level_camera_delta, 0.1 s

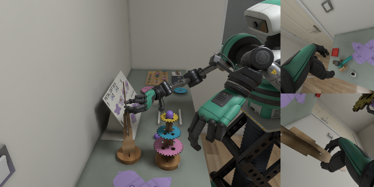R -70 456 807, -100 3 -9, 9 0 -100, 40, tips 16 18 124, 24 73 125, 6 73 125, -10 43 56, -22 42 51. L 161 344 427, -1 100 1, 88 0 48, 59, tips 15 -10 124, 24 -84 126, 6 -84 126, -10 -40 66, -21 -39 60. Base. Camera 751, -1 44 90, 100 3 0

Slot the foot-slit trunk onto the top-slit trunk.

R500502500500499500485t501510498i499494499m500495499r500500500l501499501 L500500500500500500499t500500500i500500500m500500500r500500500l500500499 B500500500
